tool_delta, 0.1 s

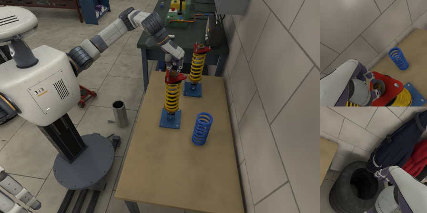R -273 345 113, 0 100 0, 86 0 -52, 96, tips 15 -12 123, 21 106 124, 4 106 125, -13 107 122, -28 104 102. L 67 486 692, 0 100 0, -96 0 27, 3, tips 15 -34 124, 16 -61 125, 7 -44 67, -10 -40 59, -21 -39 54. Base. Camera 840, 0 73 69, 100 0 0

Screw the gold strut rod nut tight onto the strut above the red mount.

R499500500 L500500500500500553497t504470486i505531485m500500497r500499498l500499498 B500500500
